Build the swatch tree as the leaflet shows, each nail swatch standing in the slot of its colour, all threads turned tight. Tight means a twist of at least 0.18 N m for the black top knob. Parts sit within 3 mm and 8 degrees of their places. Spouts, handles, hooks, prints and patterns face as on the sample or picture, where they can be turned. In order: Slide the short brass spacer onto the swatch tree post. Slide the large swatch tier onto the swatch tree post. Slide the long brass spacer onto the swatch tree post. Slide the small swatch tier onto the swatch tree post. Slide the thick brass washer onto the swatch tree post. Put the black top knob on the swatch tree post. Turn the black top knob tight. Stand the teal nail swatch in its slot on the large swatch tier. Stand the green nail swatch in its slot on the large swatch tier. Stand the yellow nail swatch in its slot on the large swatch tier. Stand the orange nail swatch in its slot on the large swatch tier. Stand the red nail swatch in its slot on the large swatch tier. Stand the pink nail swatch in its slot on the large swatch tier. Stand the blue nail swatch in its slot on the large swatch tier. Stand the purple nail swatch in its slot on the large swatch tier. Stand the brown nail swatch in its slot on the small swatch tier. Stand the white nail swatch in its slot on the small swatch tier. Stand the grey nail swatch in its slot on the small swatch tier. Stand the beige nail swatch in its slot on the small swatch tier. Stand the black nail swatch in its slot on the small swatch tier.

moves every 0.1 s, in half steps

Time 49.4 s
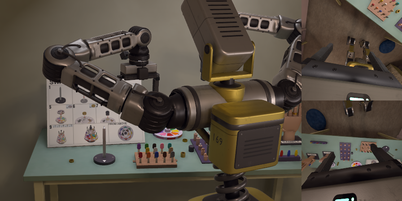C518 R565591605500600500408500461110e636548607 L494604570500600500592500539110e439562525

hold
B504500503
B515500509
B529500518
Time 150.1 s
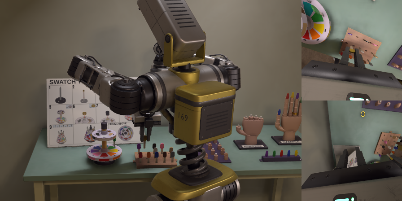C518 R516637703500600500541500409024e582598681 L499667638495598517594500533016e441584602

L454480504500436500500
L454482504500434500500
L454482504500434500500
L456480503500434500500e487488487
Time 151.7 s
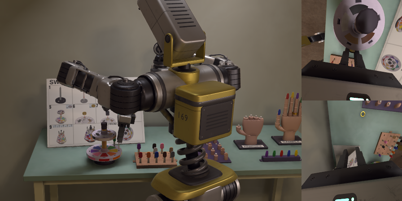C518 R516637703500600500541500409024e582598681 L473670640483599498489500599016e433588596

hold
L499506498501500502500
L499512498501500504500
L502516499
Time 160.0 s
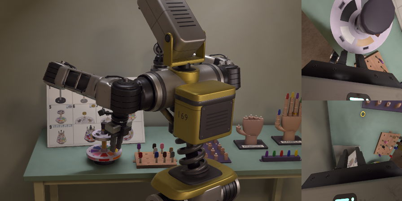C518 R516637703500600500541500409024e582597681 L470675628487598512563499578024e424586586

L500494500
L500478500
L502460499500502500500
L509450498500508500500
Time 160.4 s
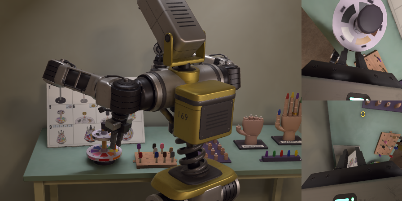C518 R516637703500600500541500409024e582597681 L470670628487598512563499577024e424584585

L519452498500516500500
L536472499500532500500e512476511
L553496498498546501500e523490528
L564512496498554501500e526502535
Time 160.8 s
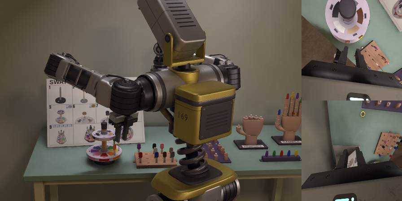C518 R516637703500600500541500409024e582598681 L477664627489598514579500562024e426579587

L569516495500558500500e531508537
L569516495500558500500
L563520495499554498500
L549532496499542498500
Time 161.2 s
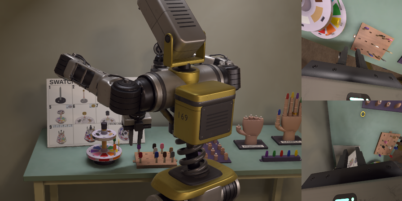C518 R516637703500600500541500409024e582598681 L491668626496598517597500524024e433582595

L533544496500528500500
L517550499500514500500
L506548501
L500538500e509520508
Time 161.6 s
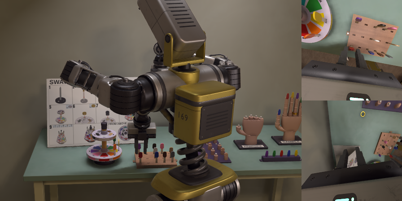C518 R516637703500600500541500409024e582598681 L496678626498599517599500511024e436589599

L500528500e506512508
L500514500e500512500
L500506500e500506500
hold
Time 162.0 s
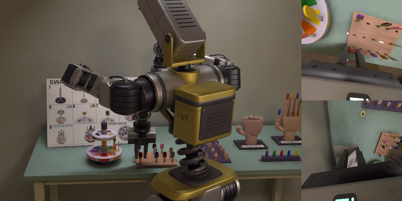C518 R516637703500600500541500409024e582598681 L496682626498599517599500511024e437591599

hold
hold
hold
L499500498500502500490
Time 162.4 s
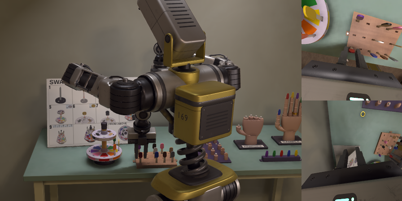C518 R516637703500600500541500409024e582598681 L496682626498599517599500511024e437591599

hold
L500500500
hold
hold
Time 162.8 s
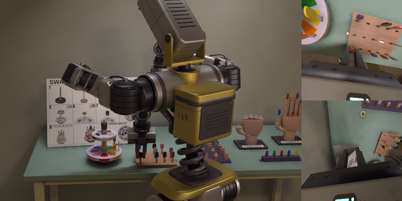C518 R516637703500600500541500409024e582598681 L496682626498599517599500510016e437591599

L500486500
L500470500
L496452495
L491440489
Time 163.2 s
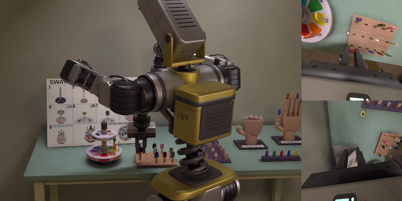C518 R516637703500600500541500409024e582598681 L495674625498599517599500510016e436587598

L478448474
L460466455e462466457
L440480446e449468438
L421482448
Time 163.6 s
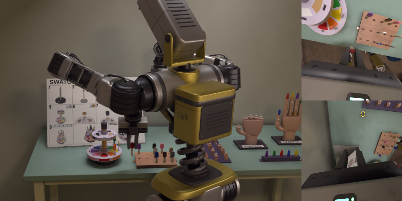C518 R516637703500600500541500409024e582598681 L485667616498598517600500510016e428579589

L411482470
L405482498
L410484523
L421486539
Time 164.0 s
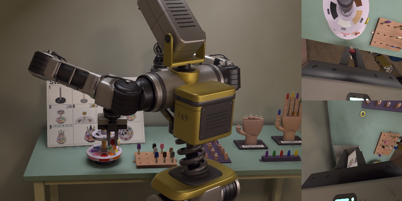C518 R516637703500600500541500409024e582598681 L466663616499598517599500510016e417574570

L442504540e496496485
L463526531
L481536518e498528510
L494534508e493542504
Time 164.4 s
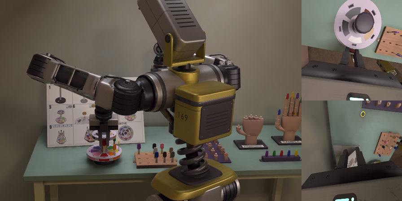C518 R516637703500600500541500409024e582598681 L459668622499599517599500510016e416576568

L498522501e493530498
Le497514497
hold
hold
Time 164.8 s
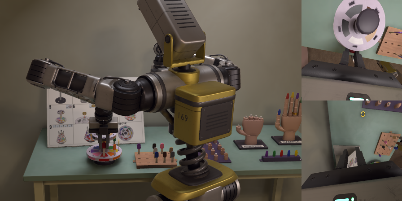C518 R516637703500600500541500409024e582598681 L459670622498599517599500510016e415581568

L502506499
L502512499
L502516499
L500516500
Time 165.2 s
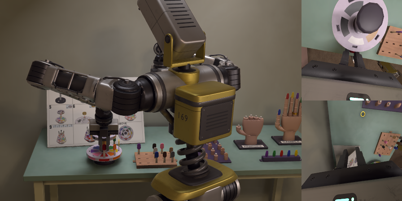C518 R516637703500600500541500409024e582598681 L459672622498599517599500510016e415582569

L500514500
L500512500
L500508500
hold
